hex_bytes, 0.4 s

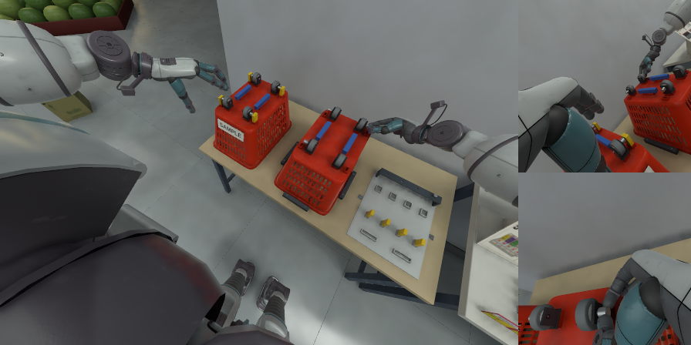R 453 541 517, -81 48 33, 54 43 72, 3, tips 24 40 134, 27 72 136, 8 55 83. L -179 392 516, 40 91 14, -85 42 -32, 119, tips 21 14 152, 30 -130 154, 6 -130 154. Base. Camera 809, 0 87 49, 100 0 0

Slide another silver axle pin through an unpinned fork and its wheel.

7FD8087F8800800800F8E8077D180B7FC82C813800800800800800800800800800000800800800800800800800800800800800800
